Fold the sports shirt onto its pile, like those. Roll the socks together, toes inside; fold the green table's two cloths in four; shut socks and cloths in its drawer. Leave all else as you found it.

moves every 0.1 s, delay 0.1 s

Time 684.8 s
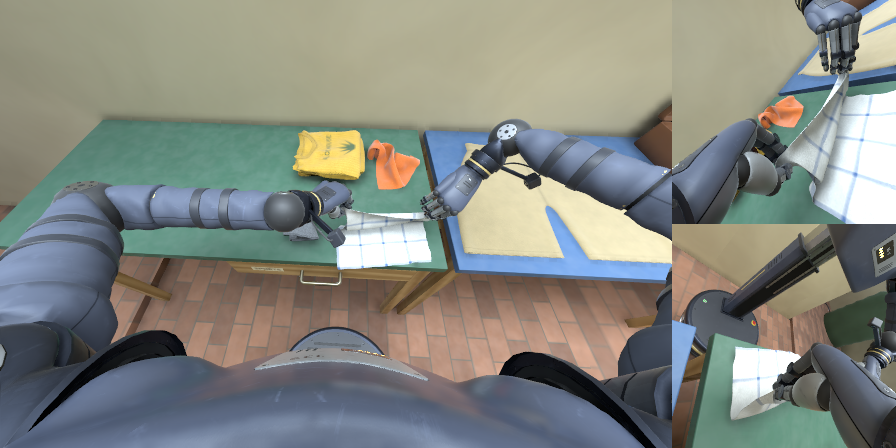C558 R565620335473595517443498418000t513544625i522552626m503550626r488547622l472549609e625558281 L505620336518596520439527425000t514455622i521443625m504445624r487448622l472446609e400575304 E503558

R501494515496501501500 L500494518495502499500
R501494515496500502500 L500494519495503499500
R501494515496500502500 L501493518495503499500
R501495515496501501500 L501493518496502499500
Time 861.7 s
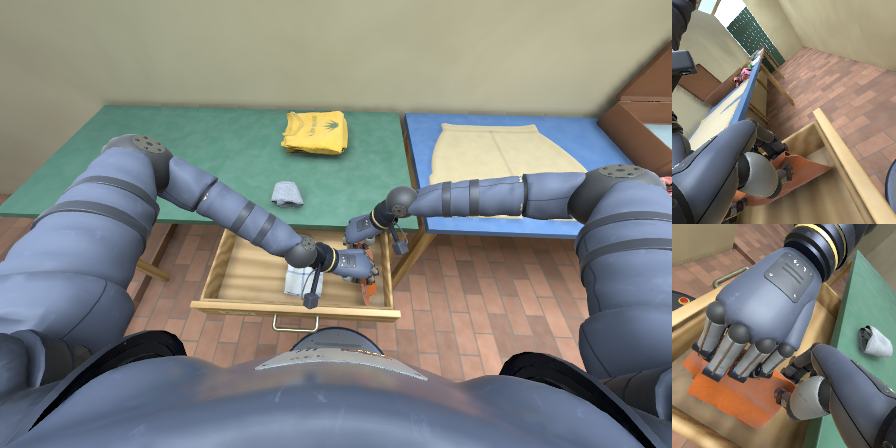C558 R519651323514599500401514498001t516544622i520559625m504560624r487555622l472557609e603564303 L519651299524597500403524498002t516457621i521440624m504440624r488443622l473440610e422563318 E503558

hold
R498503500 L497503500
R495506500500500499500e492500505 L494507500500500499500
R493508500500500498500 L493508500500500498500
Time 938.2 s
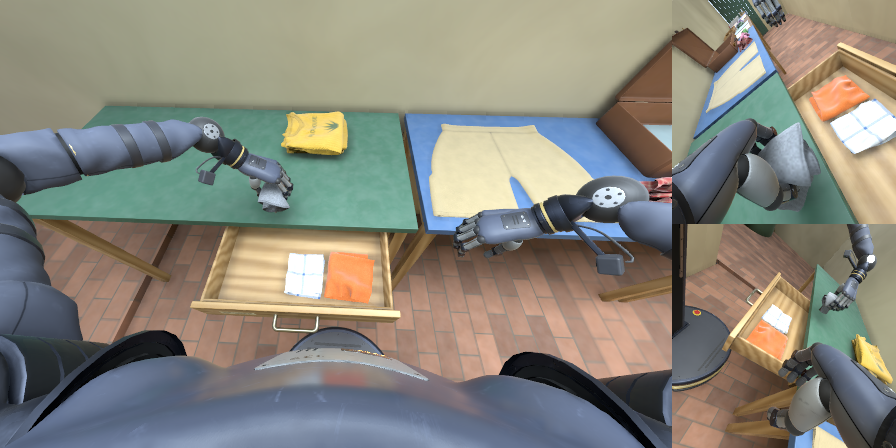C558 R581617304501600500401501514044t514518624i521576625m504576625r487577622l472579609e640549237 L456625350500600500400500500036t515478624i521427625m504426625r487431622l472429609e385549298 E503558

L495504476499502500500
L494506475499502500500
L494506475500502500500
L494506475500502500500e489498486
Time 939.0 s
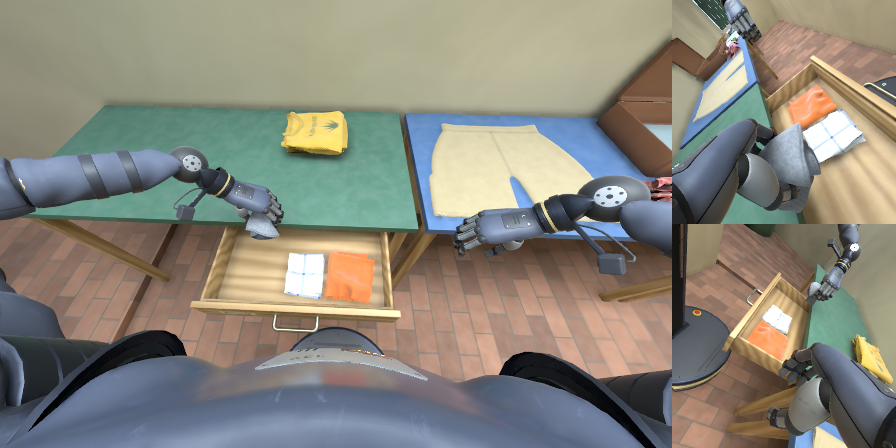C558 R581616304501600500401501514044t514518624i521576625m504576625r487577622l472579609e640549237 L451629330500600500400500505036t515478624i521427625m504426625r487431622l472429609e375549285 E503558

L495515483
L495517484500500500500
L495517485
L495517485
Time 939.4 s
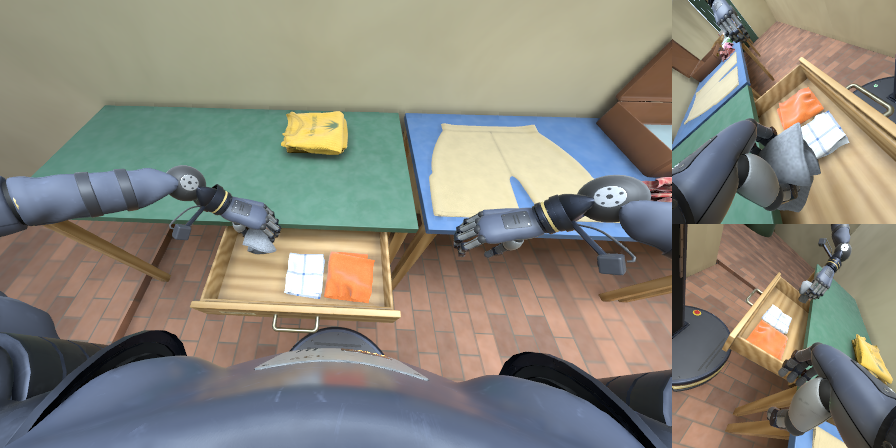C558 R581616304501600500401501514044t514518624i521576625m504576625r487577622l472579609e640549236 L449635322500600499400500506036t515478624i521427625m504426625r487431622l472429609e373551281 E503558

L495517486
L496518490e499504498
L497518495e502504503
L498517498e502503504
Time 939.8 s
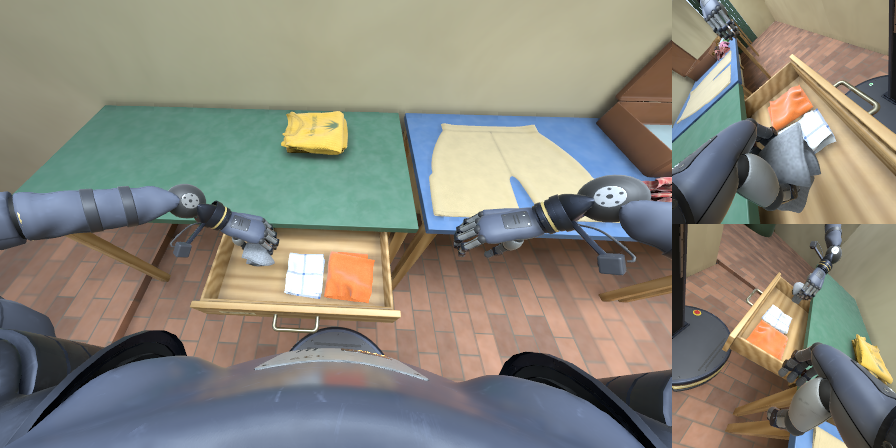C558 R581616304501600500401501514044t514518624i521576625m504576625r487577622l472579609e640549237 L447643317500600499400500506036t515478624i521427625m504426625r487431622l472429609e372553278 E503558

L498517498
L498517499
L498516498
L499510499
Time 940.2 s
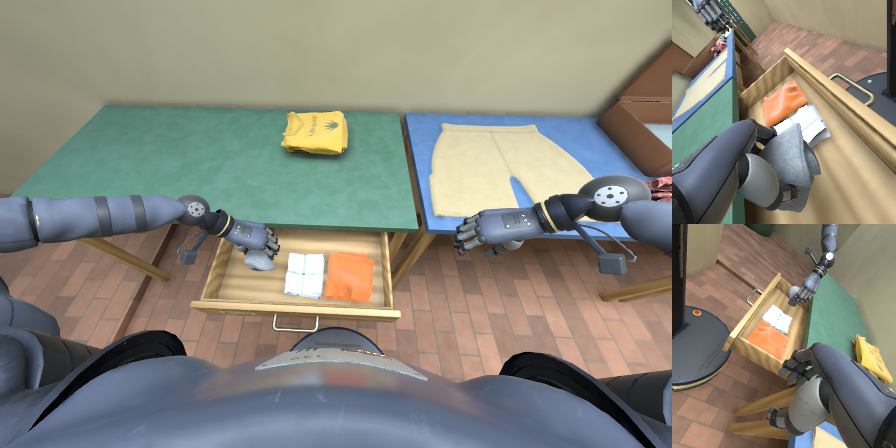C558 R581616304501600500401501514044t514518624i521576625m504576625r487577622l472579609e640549237 L446650316500600499400500506036t515478624i521427625m504426625r487431622l472429609e373556280 E503558

hold
hold
hold
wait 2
L503504499
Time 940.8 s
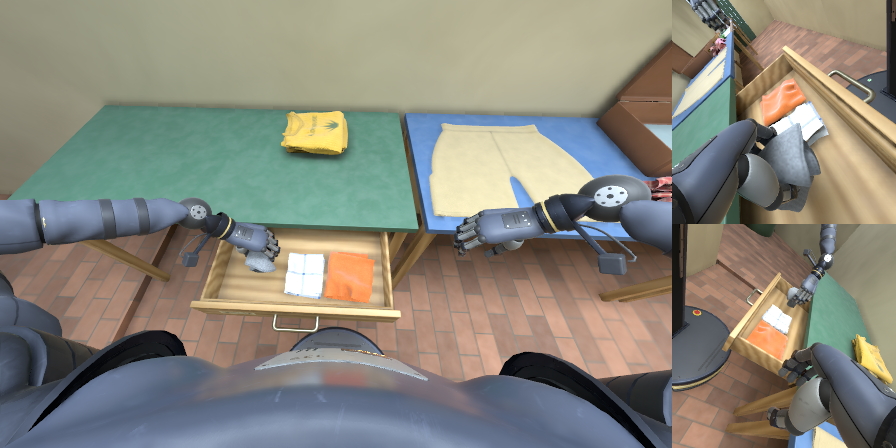C558 R581616304501600500401501514044t514518624i521576625m504576625r487577622l472579609e640549237 L446652316500600499400500506036t515478624i521427625m504426625r487431622l472429609e373557281 E503558

L506508499
L507510499
L507510500
L503509500
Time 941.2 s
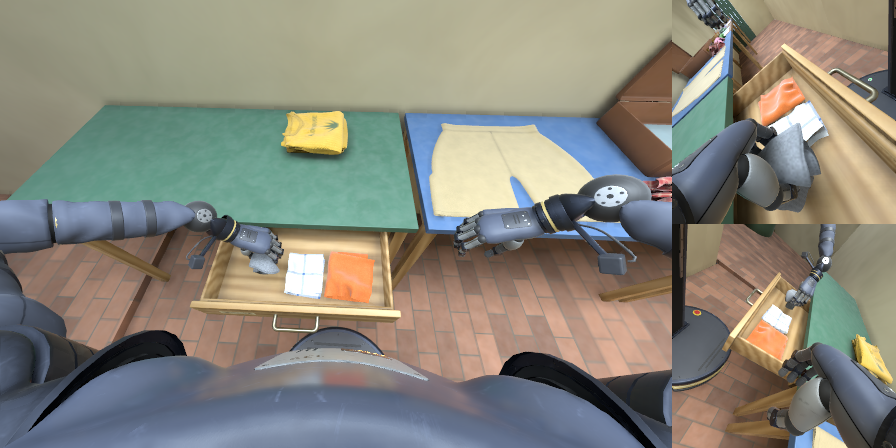C558 R581616304501600500401501514044t514518624i521576625m504576625r487577622l472579609e640549237 L448655316500600499400500506036t515478624i521427625m504426625r487431622l472429609e375558283 E503558

L499508500
L498508500
L497508500
L495506501
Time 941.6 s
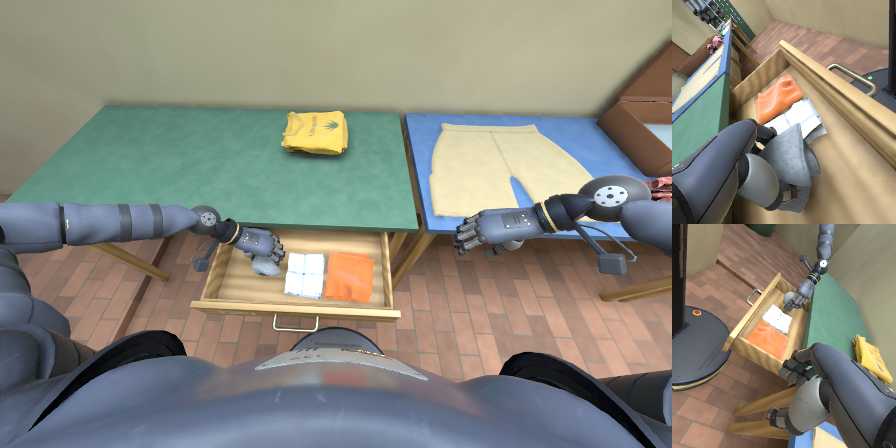C558 R581616304501600500401501514044t514518624i521576625m504576625r487577622l472579609e640549237 L448659316500600499400500506036t515478624i521427625m504426625r487431622l472429609e376560284 E503558

L493504501
L492504500
L492504500
L492503501
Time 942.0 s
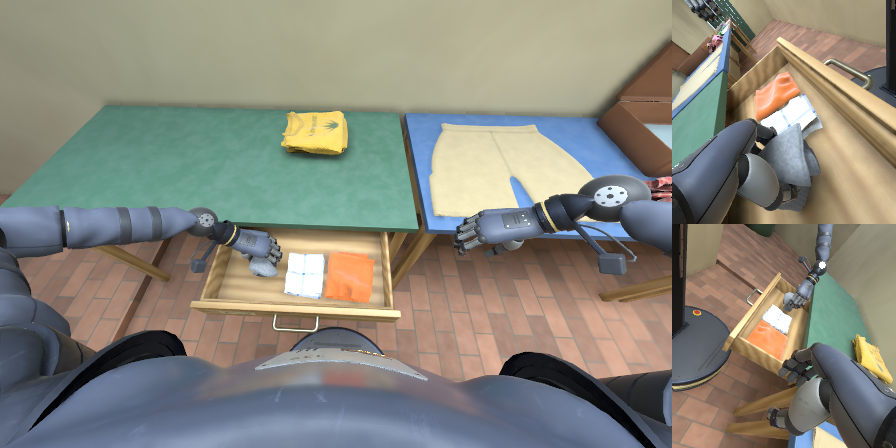C558 R581616304501600500401501514044t514518624i521576625m504576625r487577622l472579609e640549237 L445661316500600499400500506036t515478624i521427625m504426625r487431622l472429609e375562283 E503558

L492503501
L493504500
L493506500
L493506500
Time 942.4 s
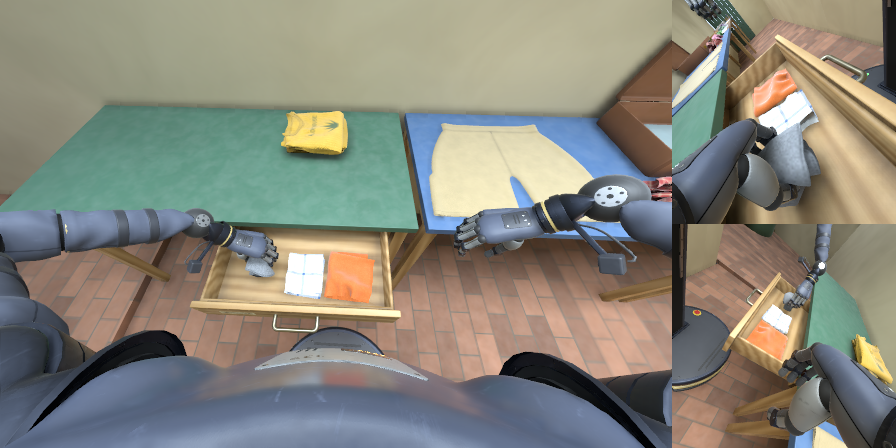C558 R581616304501600500401501514044t514518624i521576625m504576625r487577622l472579609e640549237 L442663316500600499400500506036t515478624i521427625m504426625r487431622l472429609e375563281 E503558

L493505500
L493505500
L493505501
L496503500
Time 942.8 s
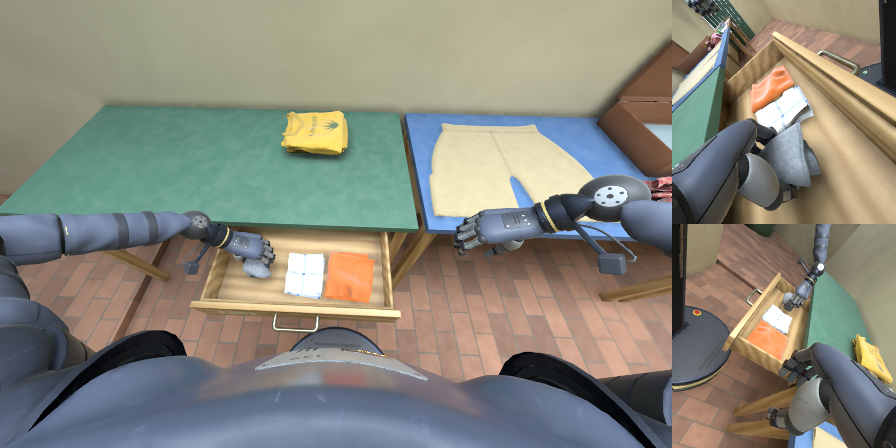C558 R581616304501600500401501514044t514518624i521576625m504576625r487577622l472579609e640549237 L439665317500600499400500506036t515478624i521427625m504426625r487431622l472429609e374564280 E503558

hold
L500500500
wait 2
L498502500
L496505500e501500502
L495506500
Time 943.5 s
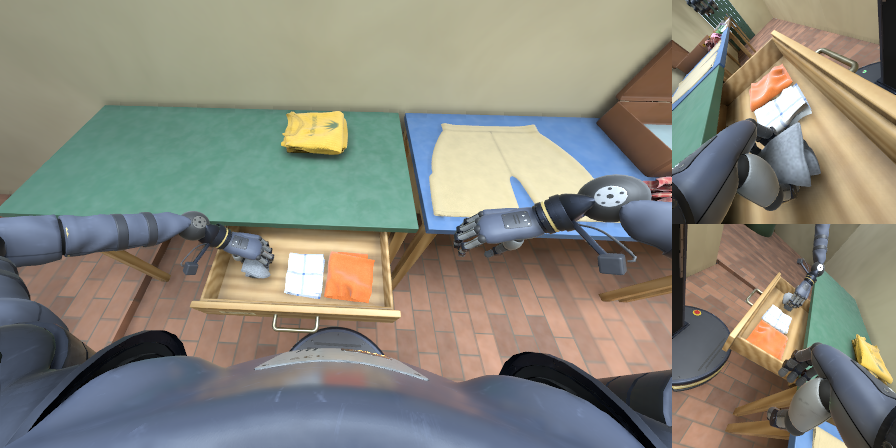C558 R581616304501600500401501514044t514518624i521576625m504576625r487577622l472579609e640549237 L438666317500600499400500506036t515478624i521427625m504426625r487431622l472429609e374564280 E503558

L495506501
L495506500
L495506500
L496506500
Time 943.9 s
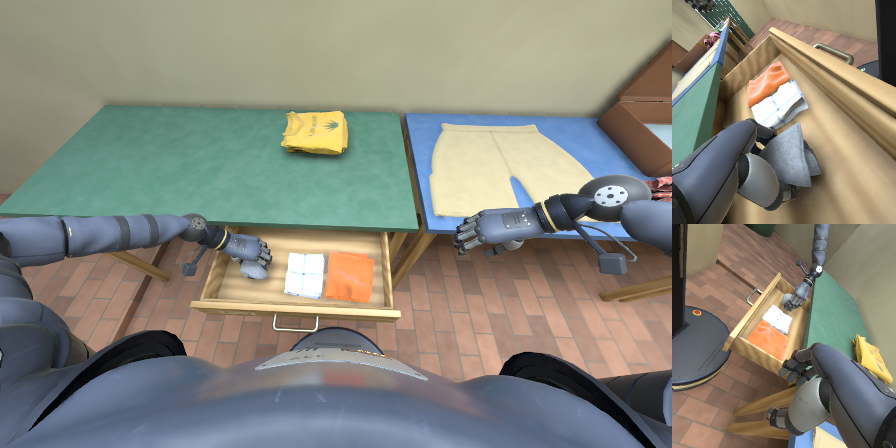C558 R581616304501600500401501514044t514518624i521576625m504576625r487577622l472579609e640549237 L436668317500600499400500506036t515478624i521427625m504426625r487431622l472429609e375565280 E503558

L498505500
L498504500
L498504500
L499504500
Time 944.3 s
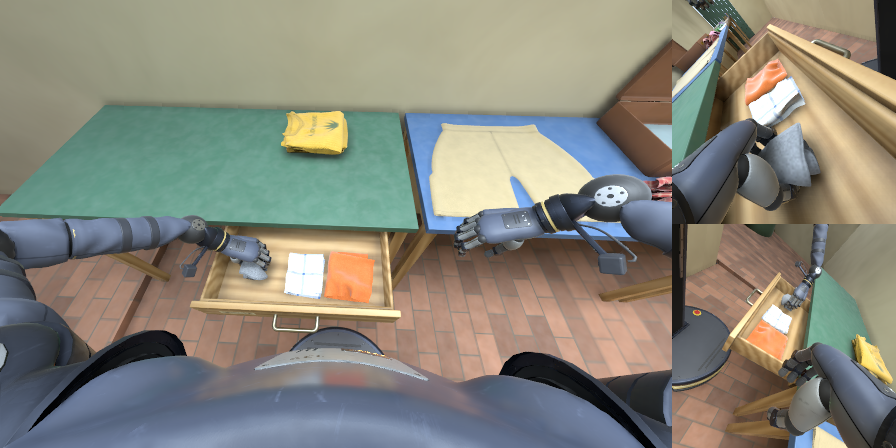C558 R581616304501600500401501514044t514518624i521576625m504576625r487577622l472579609e640549236 L435671317500600499400500506036t515478624i521427625m504426625r487431622l472429609e375566280 E503558

L499504500
hold
hold
hold
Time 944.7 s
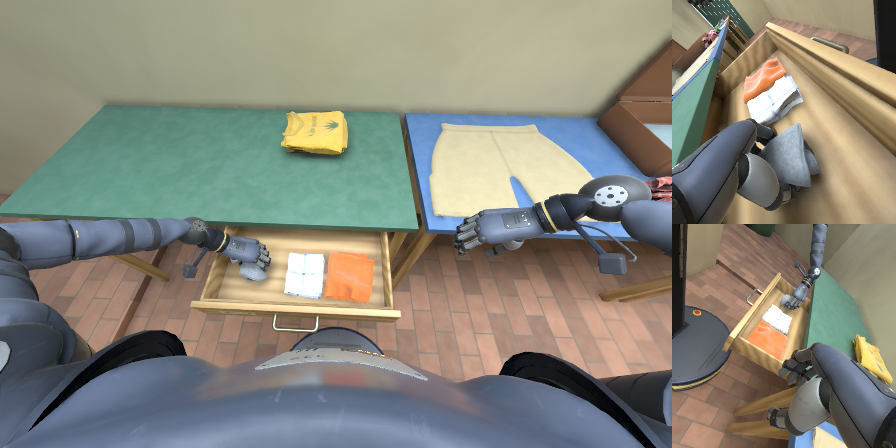C558 R581616304501600500401501514044t514518624i521576625m504576625r487577622l472579609e640549237 L434672317500600499400500506036t515478624i521427625m504426625r487431622l472429609e375567280 E503558

Lt500501500r500499500l500499500
Lt500504500i500497500m500498500r500495500l500495500
Lt500506500i500495500m500496500r500491500l500491500
Lt500507500i500495500m500495500r500490500l501490500
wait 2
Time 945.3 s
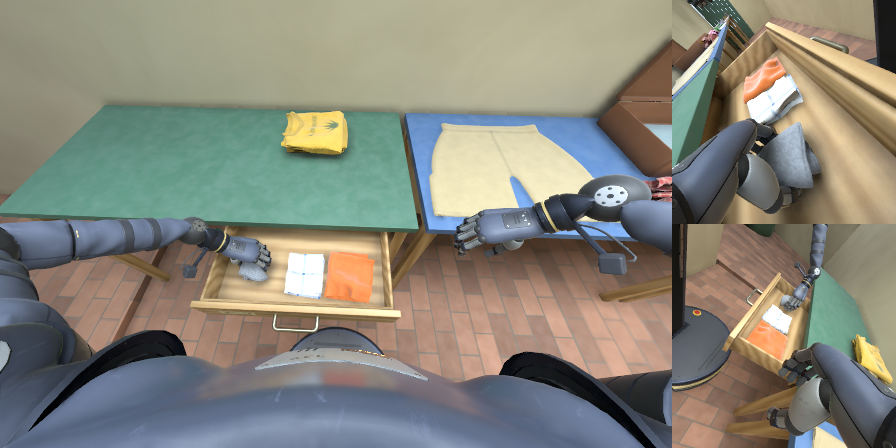C558 R581616304501600500401501514044t514518624i521576625m504576625r487577622l472579609e640549237 L434672317500600499400500506047t515484624i521422625m504422625r487422622l472420609e375567280 E503558

Lt500503500i500496500m500497500r500496500l500497500
hold
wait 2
Lt500504500i500497500m500497500r500497500l500497500
hold
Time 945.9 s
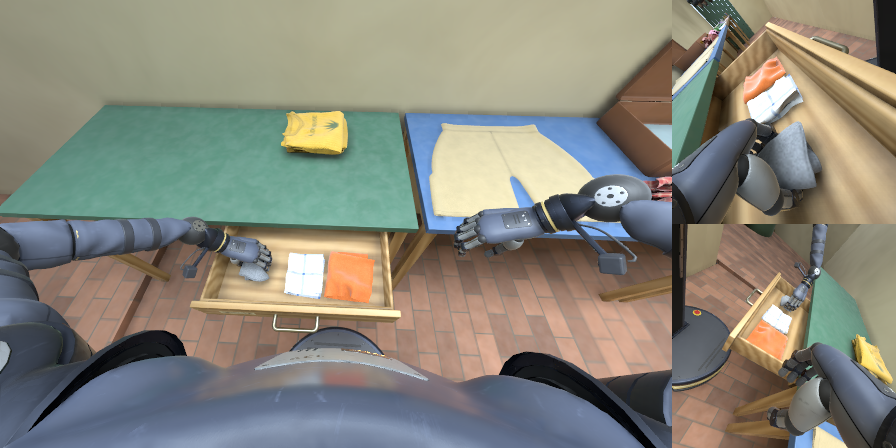C558 R581616304501600500401501514044t514518624i521576625m504576625r487577622l472579609e640549237 L434672317500600499400500506054t515488624i521418625m504419625r487417622l473416609e375567280 E503558

hold
hold
Lt500503500i500497500m500496500r500497500l500498500
hold
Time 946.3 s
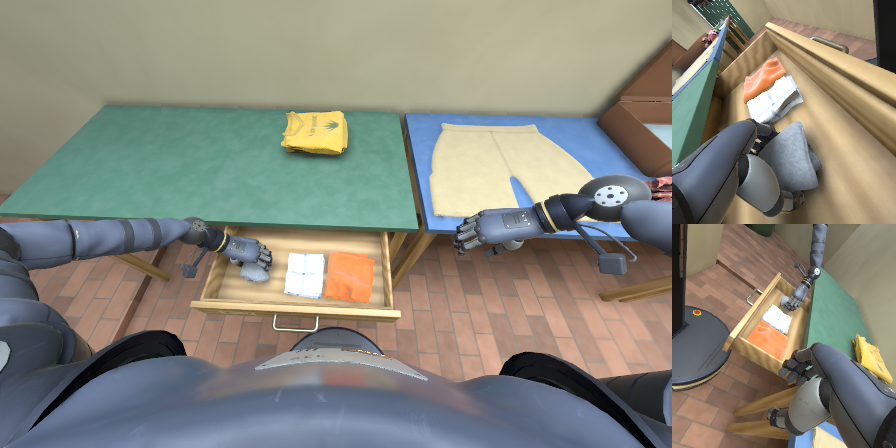C558 R581616304501600500401501514044t514518624i521576625m504576625r487577622l472579609e640549237 L434672317500600499400500506060t515491624i521416625m504416625r487415622l472413609e375567280 E503558

Ll500498499
hold
hold
hold
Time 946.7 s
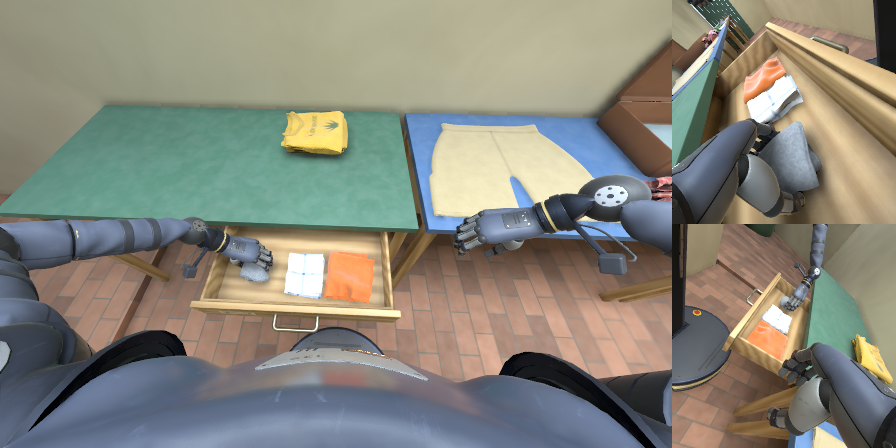C558 R581616304501600500401501514044t514518624i521576625m504576625r487577622l472579609e640549237 L434672317500600499400500506066t515494624i521413625m504412625r487412622l473413610e375567280 E503558

Lt500503500i500497500m500497500r500497500l499494498
hold
hold
hold
Ll500497499
